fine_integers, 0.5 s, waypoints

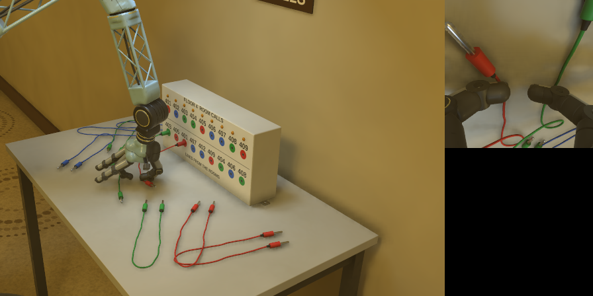R 584 -51 11, -12 30 -95, -96 20 18, 20, tips 0 -23 158, 30 125 157, 0 21 160, -30 123 159. Base. Camera 136 -1589 888, 40 81 -43, 90 -43 3
58405,-5068,1057,-18756,23526,4734,2015,0,-2263,15788,3034,12486,15682,0,2083,15959,-3034,12288,15868,0,0,0

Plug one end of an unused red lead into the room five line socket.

57149,-6579,5392,-18850,23535,4931,2045,0,-2303,15881,3034,12477,15602,0,2062,15955,-3034,12540,15622,-35,0,1
